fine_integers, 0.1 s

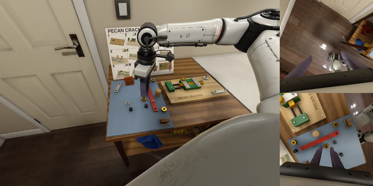R 447 -242 69, 0 0 -100, -62 79 0, 33. L 347 350 190, 0 0 -100, 33 -94 0, 128. Base. Head -29 46. Camera 140 -40 439, 61 -34 -72, -49 -87 0
44683,-24179,6896,10233,-29686,0,3293,34672,34954,19012,30935,5323,67,12800,0,0,0,-5148,8013

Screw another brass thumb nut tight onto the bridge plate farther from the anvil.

44723,-23948,6026,10221,-29682,0,3293,34661,34960,18991,30931,5323,66,12800,2,-2,-1,-5143,8012
